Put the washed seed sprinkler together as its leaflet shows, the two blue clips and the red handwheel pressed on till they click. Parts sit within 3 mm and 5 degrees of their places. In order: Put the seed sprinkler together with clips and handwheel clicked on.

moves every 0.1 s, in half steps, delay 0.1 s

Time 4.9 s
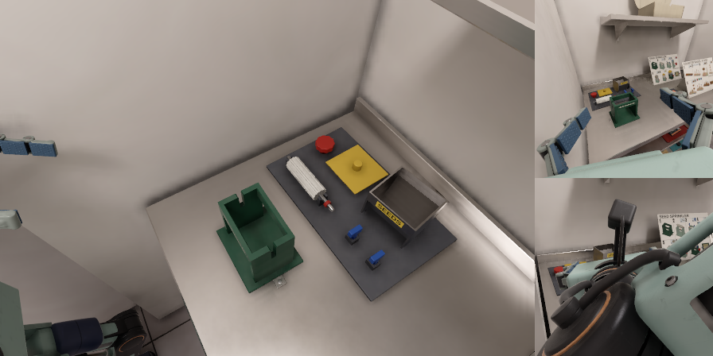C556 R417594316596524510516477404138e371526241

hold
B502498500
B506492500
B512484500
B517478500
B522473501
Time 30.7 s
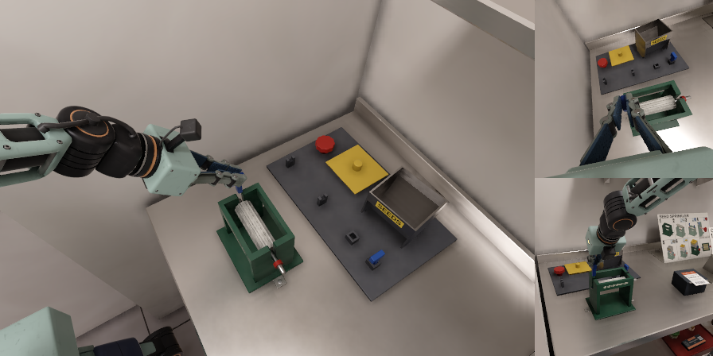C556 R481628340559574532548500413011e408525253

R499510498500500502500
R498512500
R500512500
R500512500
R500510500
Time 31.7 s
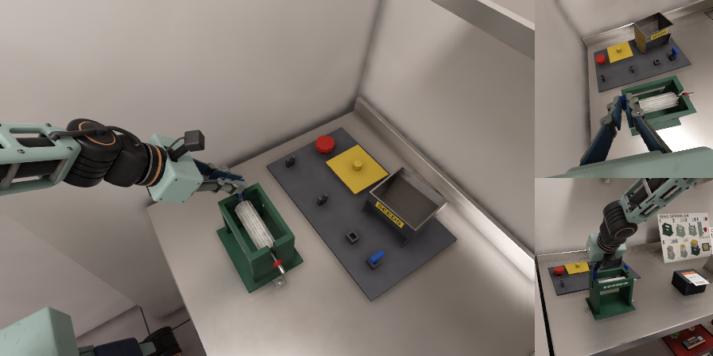C556 R481633339558575532548500413011e409526256

R500510500
R500512500
R500512500
R498510500
R498510500
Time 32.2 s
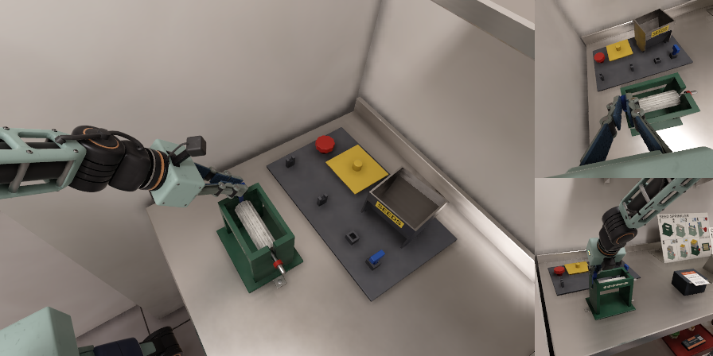C556 R481636339558575532548500413011e409526258

R500510500
R500512500
R500512500
R500510500
R498516500
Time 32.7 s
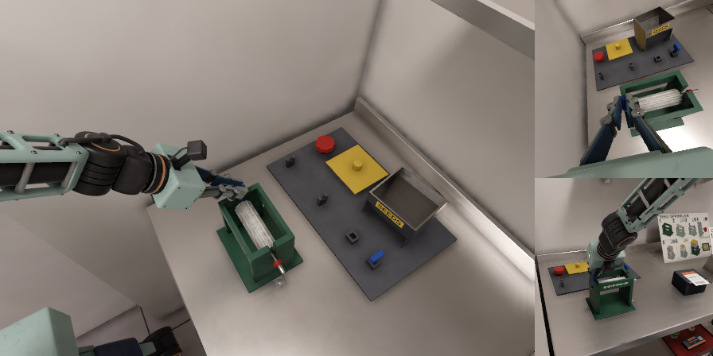C556 R481638339559574533548500412011e410526260

R498520500
R500524500
R500528500
R501502502500500502500
hold
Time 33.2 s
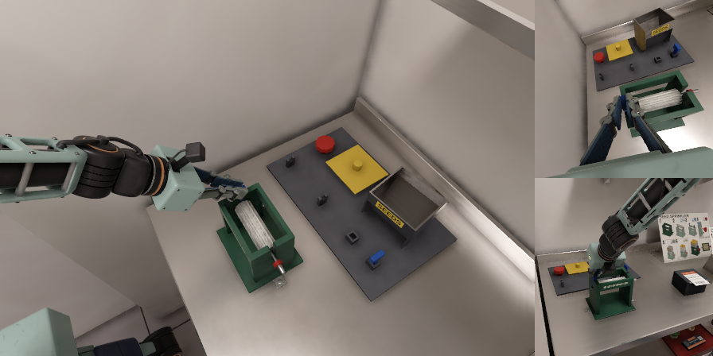C556 R481638339559573533548500412011e410527261

hold
R500502502500500502500
hold
hold
R500496500500498502500
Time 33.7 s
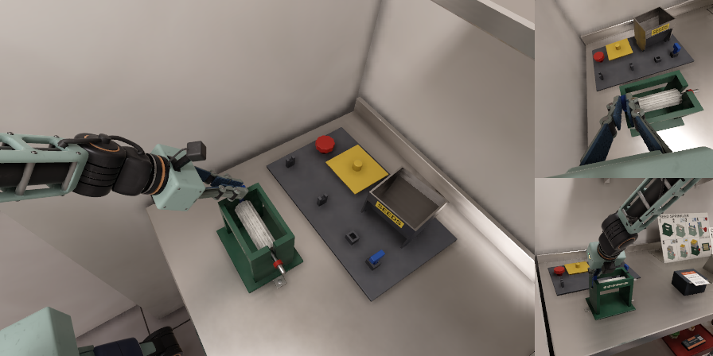C556 R481638339559574533548500412011e410527260

R500492500
hold
R498492500500500500500
hold
hold
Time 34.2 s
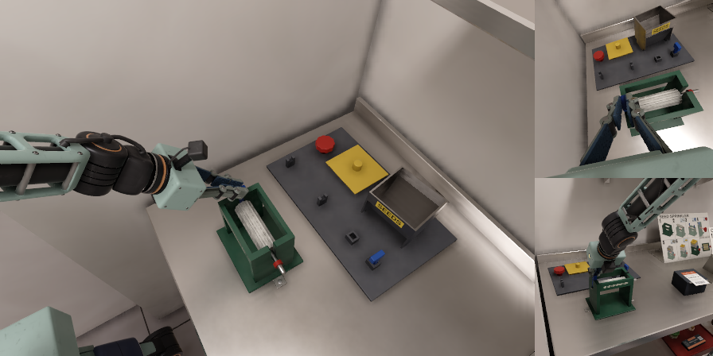C556 R481638339558575532549500413011e410527260

R498498500
hold
hold
hold
R500500500
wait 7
R500500500500500500521
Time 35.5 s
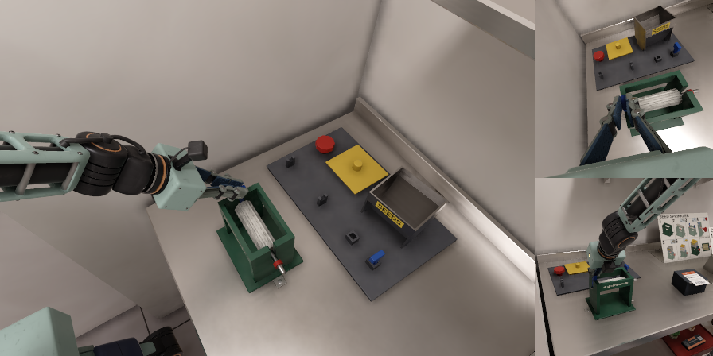C556 R481638339558575533549500413011e410527260

hold
hold
hold
R500498500
R495474497
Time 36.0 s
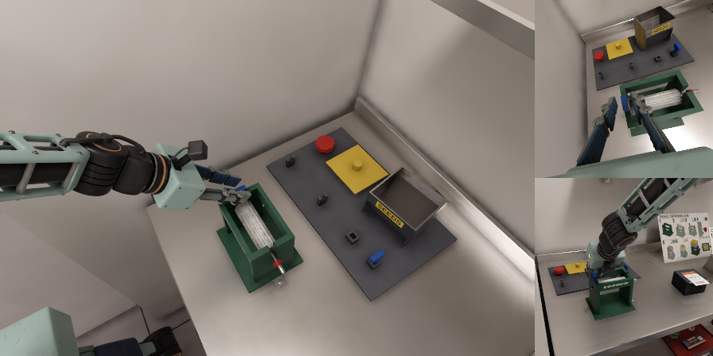C556 R481638339558575533549500413032e410526260

R494448492500500500506
R517452480
R551476469497500503500
R579500464497498505500
R595516460497498505500
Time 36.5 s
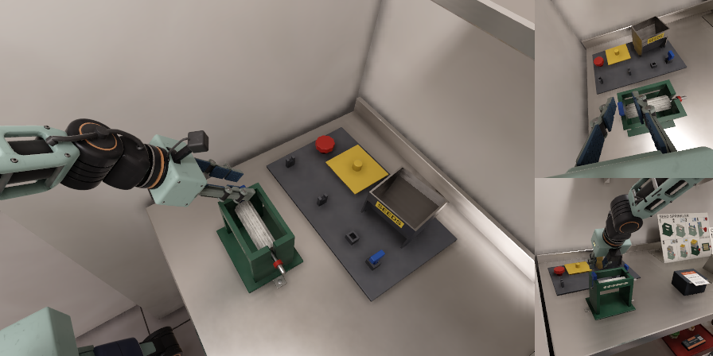C556 R488629334557576532549500413038e409525253

R597526458
R599526459497498503500
R595524458497498503500
R595524458497500503500
R597526458497498503500
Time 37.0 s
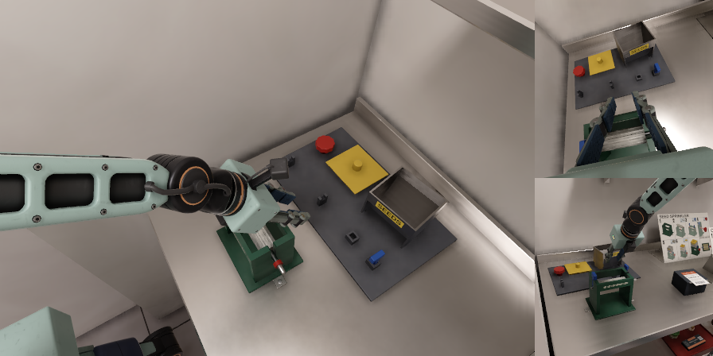C556 R511636324553579531550500413038e420528259

R597526458497498503500
R595526456499498504500e590528469
R593526459499498504500e591534457
R589534464497500503500e590542461
R573546479e581546471
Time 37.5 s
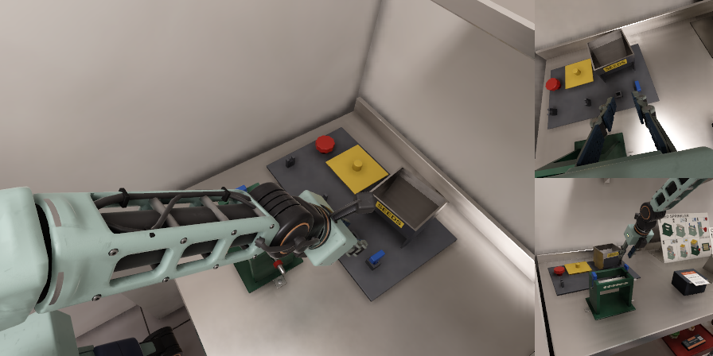C556 R541644312549582529551500414038e449538251

R548550491500500500500e560538484
R525546500e540530498
R509528504
R501510502
hold
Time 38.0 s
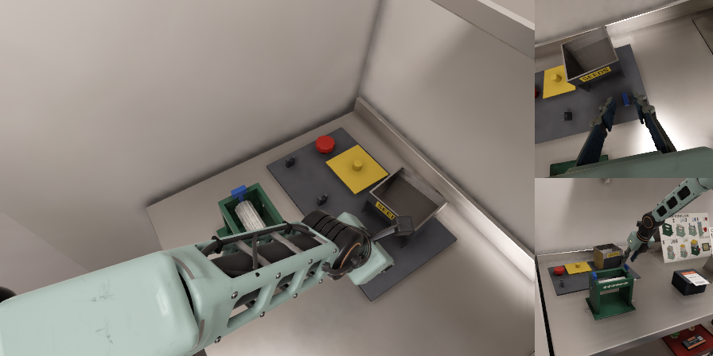C556 R550654311548583529551500414038e459545249

hold
hold
R504512501500498500500e515510491
R509524504e525518490
R512530503500498500500e523520499
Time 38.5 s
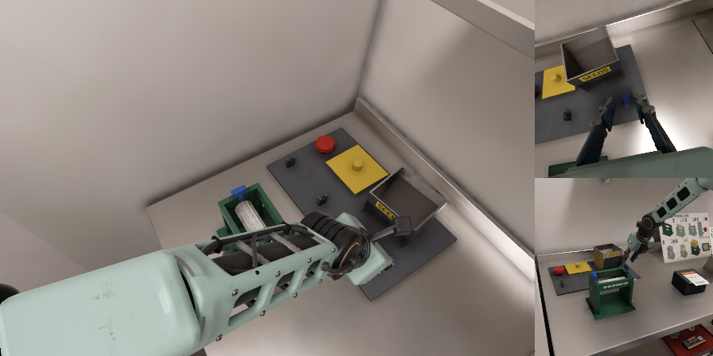C556 R551656311548583529552500415038e462546248

R509528506e517516508
R505524505e514512512
R505520503e510510511
R504512501e505506505
Re501502502
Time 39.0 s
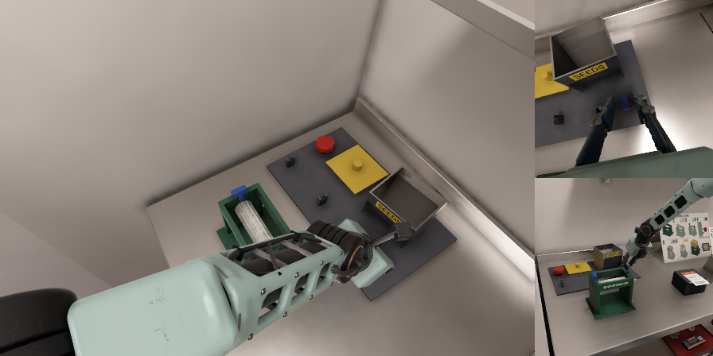C556 R553663312548583529553500415038e465550250

hold
hold
R500500500500500500462
hold
hold
hold
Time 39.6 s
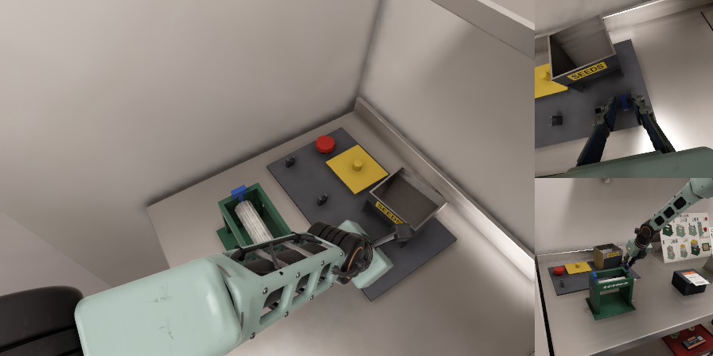C556 R553663312548583529553500415019e465550250

hold
hold
hold
hold
hold
Re509506482
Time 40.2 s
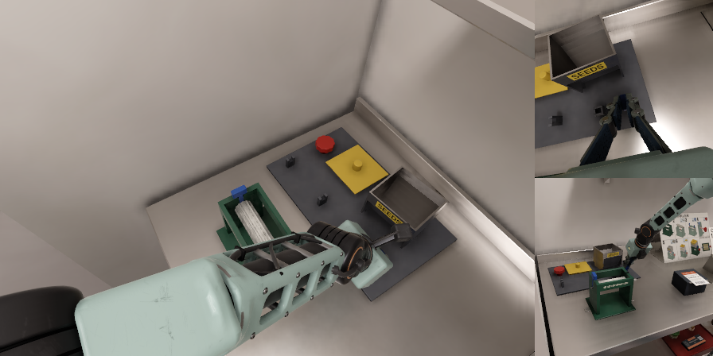C556 R553663312548583529553500415011e465550250

Re514510468
R500500500e515514465
Re515516463
Re518520461
Re522524454
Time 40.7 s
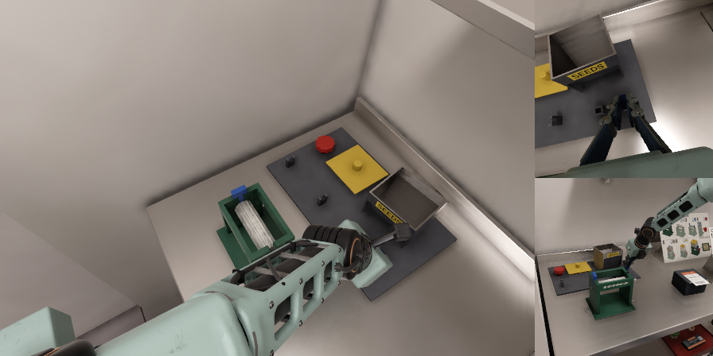C556 R553663312548583529553499415011e468553243

R500498502e522526454
R500480502e508514461
R498456501e490494475
R479438501e471470485
R456430503
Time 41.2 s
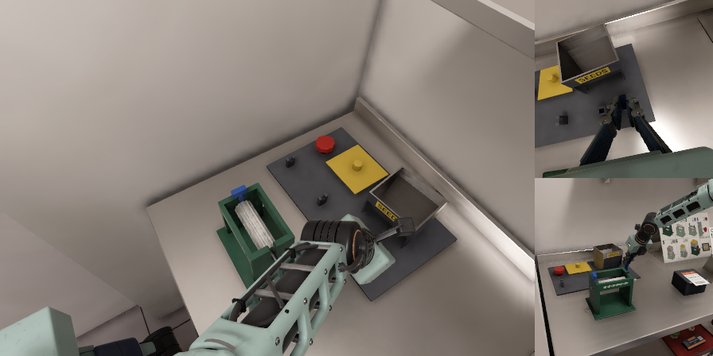C556 R552656312548583529552500415011e471556233

R437430503500502502500
R432430502
R432430502500502502500
R432430502
R432426502500502500500
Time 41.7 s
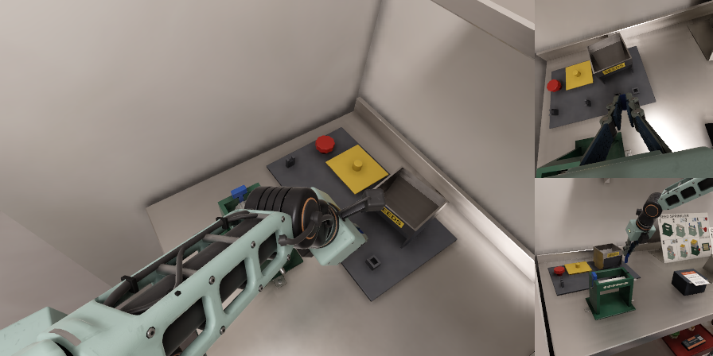C556 R533635313548583529551500414011e450539230

R432426500
R428432499500502502500
R422440497e416468489
R413460495500502502500e428480476
R407480491e441490465
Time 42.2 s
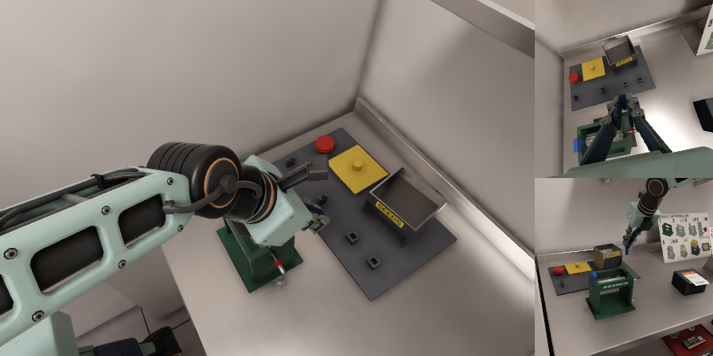C556 R514618312549583528550500413011e431530229

R420512488500502502500
R438540491
R464548497
R484542498
R496526499
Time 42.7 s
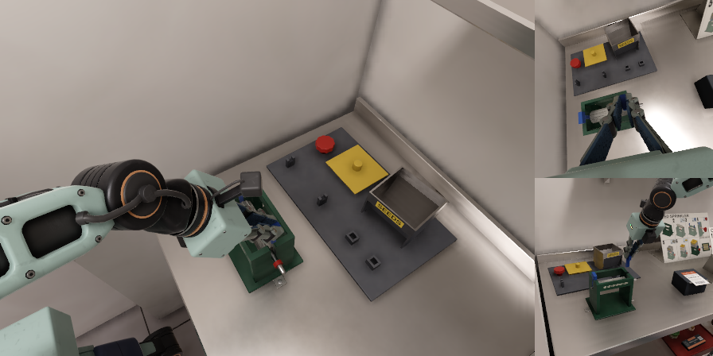C556 R498626310549583527549500413011e419527227

hold
R500502500
hold
hold
hold
R500500498
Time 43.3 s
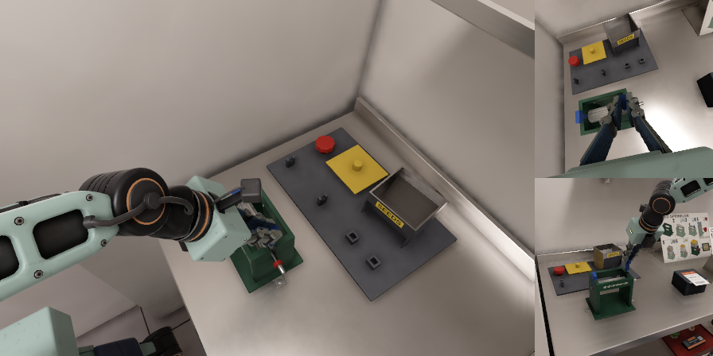C556 R497628310549583527549500413011e419527228

R500506498
R500510498500500498500
R502510499
R500510498
R500510500
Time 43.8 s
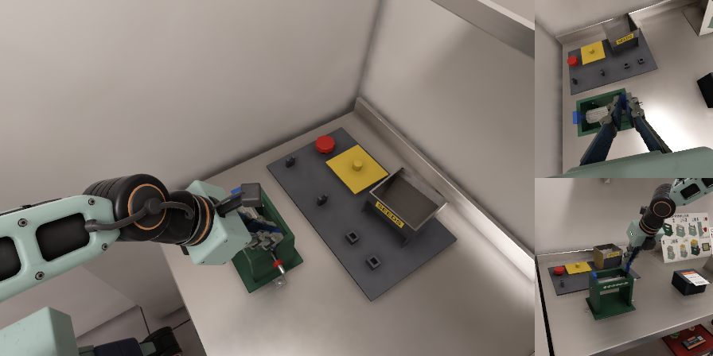C556 R498630310550583527549499413011e418527230

R500510500
R500510500
R500510502
R500512500
R500512500e489496520
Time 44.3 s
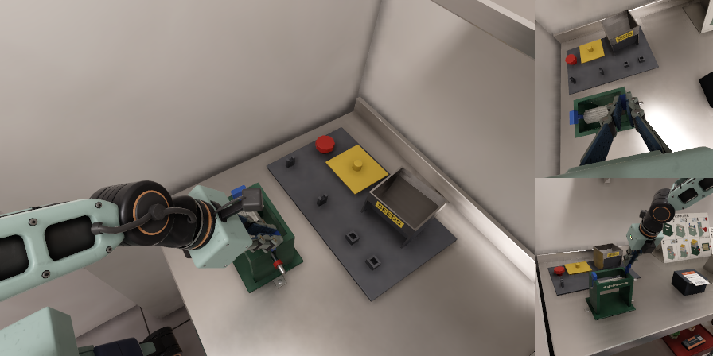C556 R498633310549583527549500413011e417526233

R500510500
R498510500
R500510500
R500512500
R500512500
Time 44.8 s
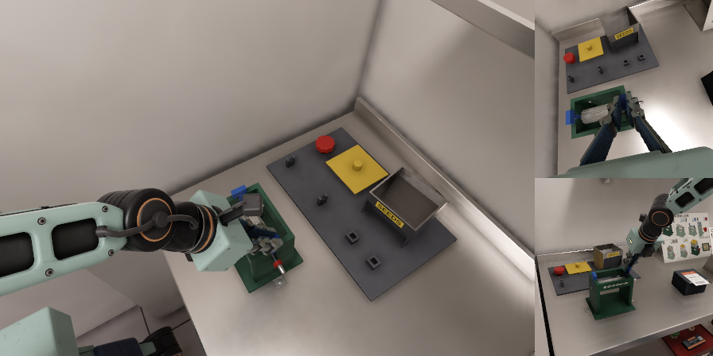C556 R498636310549583527549500413011e415525239

R500510500
R500510500
R500510500
R500510500
R500510498
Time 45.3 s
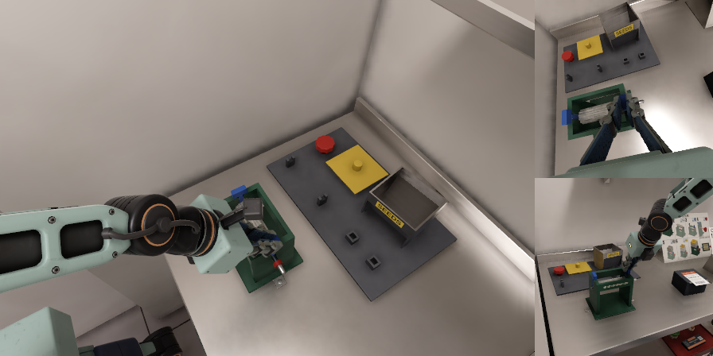C556 R498638310550582527549500413011e415525242

R499512498
R499518498
R499522498
R502502500500500502500
hold
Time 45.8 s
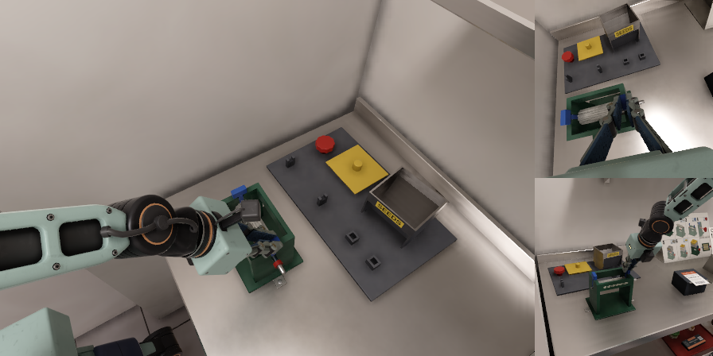C556 R498639310551582528549499413011e416525243

hold
hold
hold
hold
R500496498500502502500e502498492
R500492498e501498488
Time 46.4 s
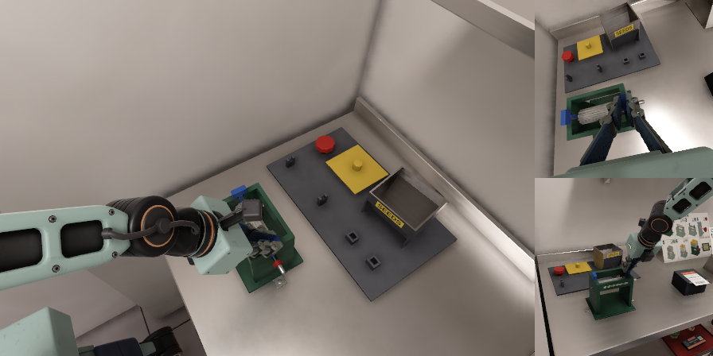C556 R498639310550582528549500413011e414525243

Re502500490
hold
hold
R499498498500500500500
hold
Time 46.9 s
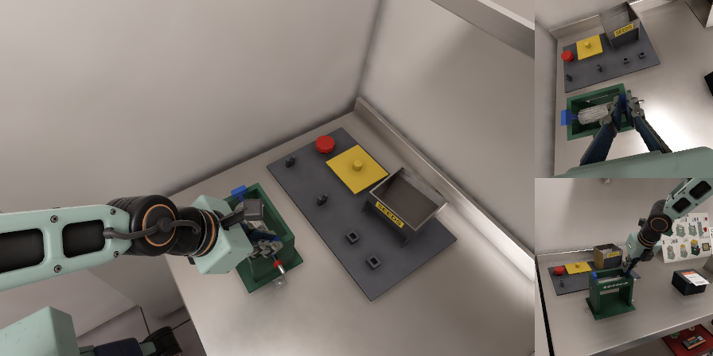C556 R498639310550582527549500413011e414525243

hold
hold
R498498500500500500500
hold
hold
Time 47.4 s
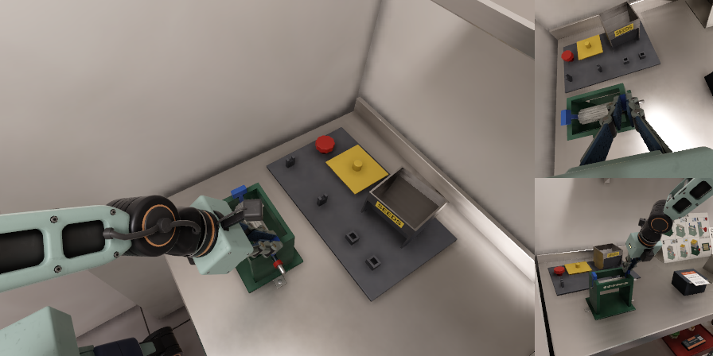C556 R498639310550582528549500413011e415525243

hold
R499498498500500500521
hold
hold
hold
hold
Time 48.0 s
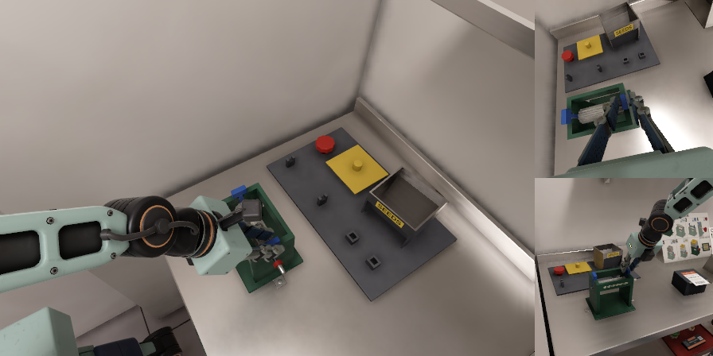C556 R497639310550582528549500413032e415525242

R500494500
R498484500
R497478497
R497474497500502500500
R496474499
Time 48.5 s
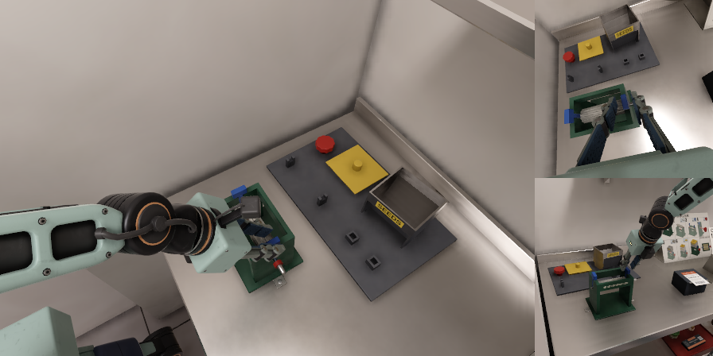C556 R497636309550582527549500413032e414525239

R499476504500498500532
R512482528502490499500
R522488553503484495500e507498539
R523494555504484493500e507498545
R519500540503488495500
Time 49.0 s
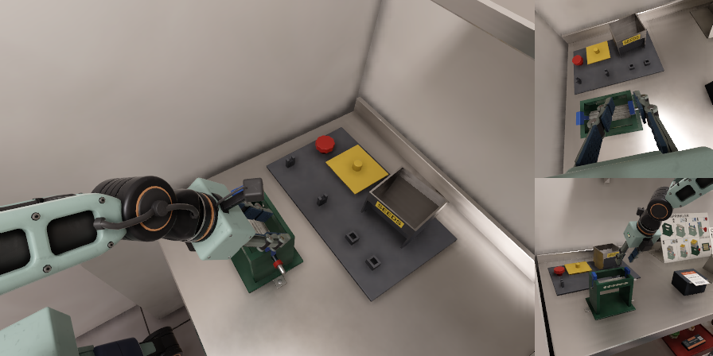C556 R500630317549581532555500417058e417526239

R517506531503490497500
R517510533503490497500
R517510533503490497500
R518508535503490497500e548514497
R529512559505482495500e571522503
